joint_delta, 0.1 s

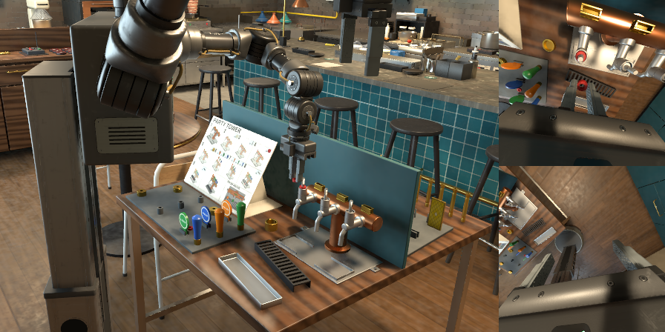R joints -21 147 45 103 -83 51 140, 436 -340 691, 0 0 -100, 0 -100 0, 110. L joints 87 32 -109 101 -71 -6 7, 496 240 249, -1 0 -100, 47 -88 0, 19. Torso joints 938. Base. Camera 140 -1113 817, 14 92 -36, 99 -15 2

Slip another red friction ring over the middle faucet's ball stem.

R500501501498499501499500 L531425498393495557475495 T499 B500500500
